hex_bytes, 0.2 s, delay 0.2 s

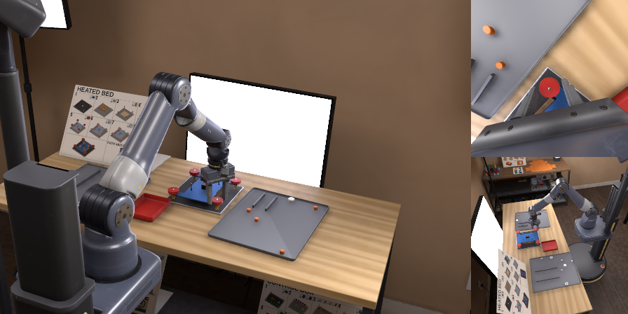R -32 925 1675, 0 100 -1, -84 0 -55, 50. Base. Camera 976, 1 42 91, 100 -3 0

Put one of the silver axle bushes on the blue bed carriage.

7119826FD8067FE6AABC0800800800
